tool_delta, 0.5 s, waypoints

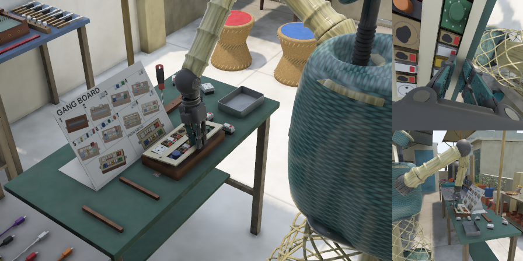R -11 1027 1357, 13 99 -9, 80 -16 -58, 17. Base. Camera 1905, -1 59 81, 100 2 0

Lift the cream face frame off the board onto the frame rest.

R500500499501500500483 B500500500
